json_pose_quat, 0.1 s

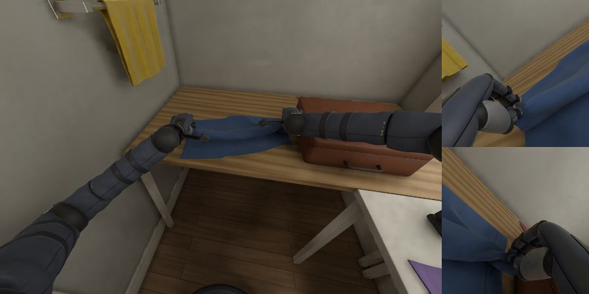R 753 -216 868, 41 -21 -89, 90 -7 43, 0, tips 18 48 121, 21 61 127, 5 53 124, -12 50 122, -28 52 109. L 648 177 888, 51 0 -86, -86 -1 -51, 0, tips 18 -47 121, 21 -60 127, 5 -53 124, -12 -50 122, -27 -52 109. Base. Head 6 43. Camera 133 8 1296, 73 7 -68, 10 -100 0
{"right": {"position": [0.753, -0.216, 0.868], "rotation": [0.221, 0.726, 0.646, 0.087], "gripper": 0.000, "thumb": [0.018, 0.048, 0.121], "index": [0.021, 0.061, 0.127], "middle": [0.005, 0.053, 0.124], "ring": [-0.012, 0.050, 0.122], "little": [-0.028, 0.052, 0.109]}, "left": {"position": [0.648, 0.177, 0.888], "rotation": [0.187, -0.685, 0.679, -0.186], "gripper": 0.000, "thumb": [0.018, -0.047, 0.121], "index": [0.021, -0.060, 0.127], "middle": [0.005, -0.053, 0.124], "ring": [-0.012, -0.050, 0.122], "little": [-0.027, -0.052, 0.109]}, "base": [0.000, 0.000, 0.000], "head": [0.098, 0.752]}

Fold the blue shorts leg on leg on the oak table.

{"right": {"position": [0.747, -0.216, 0.858], "rotation": [0.224, 0.727, 0.643, 0.083], "thumb": [0.021, 0.079, 0.100], "index": [0.019, 0.032, 0.114], "middle": [0.005, 0.044, 0.119]}, "left": {"position": [0.633, 0.178, 0.870], "rotation": [0.190, -0.684, 0.679, -0.188], "thumb": [0.021, -0.079, 0.101], "index": [0.019, -0.032, 0.114], "middle": [0.005, -0.044, 0.120], "little": [-0.028, -0.052, 0.109]}}
